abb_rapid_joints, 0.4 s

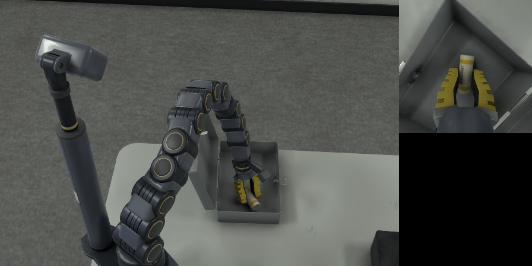R joints -11 21 -12 23 -7 13 -42, 383 74 29, -7 -36 -93, -98 18 0, 20. Camera -276 -589 1277, 41 54 -73, 78 -62 -3
MoveAbsJ [-10.6,20.5,-12.4,22.7,-6.8,13.4,-42.5], vmax, fine, tool0;
g_MoveTo 19.9;

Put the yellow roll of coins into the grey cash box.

MoveAbsJ [-10.4,20.7,-12.5,22.6,-6.9,13.3,-42.3], vmax, fine, tool0;
g_MoveTo 41.0;
